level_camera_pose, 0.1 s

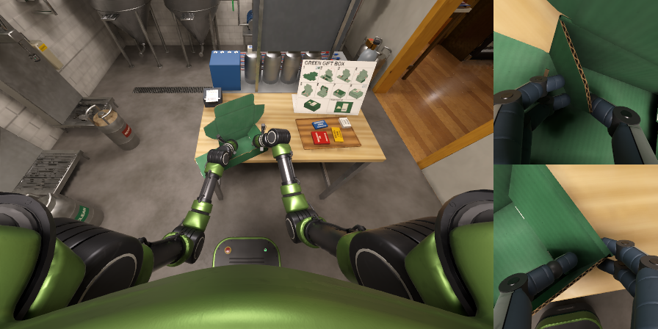R 86 725 547, 12 86 50, 99 -11 -6, 23, tips 0 -7 138, 12 35 147, -12 31 144. L -101 758 551, -15 80 58, 75 -29 60, 2, tips 0 3 144, 12 -21 146, -12 -13 144. Base. Camera 783, 0 86 50, 100 0 0
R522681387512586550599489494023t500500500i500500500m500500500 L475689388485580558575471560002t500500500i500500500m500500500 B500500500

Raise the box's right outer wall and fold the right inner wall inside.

R521688390504586550600493505007t500500499i500473493m500477497 L477692387488581557575470559000t500481488i500519494m500514495
